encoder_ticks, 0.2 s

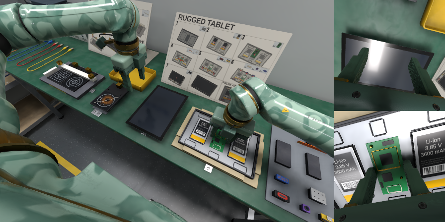R joints 85 18 -84 102 -145 114 46, 455 -25 828, 2 1 -100, 0 -100 -1, 45. L joints 111 67 -95 116 130 -111 -5, 454 320 934, 0 0 -100, 100 1 0, 66. Torso joints 238. Base. Camera 175 36 1264, 53 29 -80, 49 -87 0
3012,2252,1088,3214,402,3341,2568,45,3306,2814,970,3370,3530,785,1995,66,238,0,0,2048

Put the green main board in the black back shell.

3011,2253,1088,3215,401,3341,2568,60,3306,2813,970,3370,3530,785,1995,66,238,0,0,2048
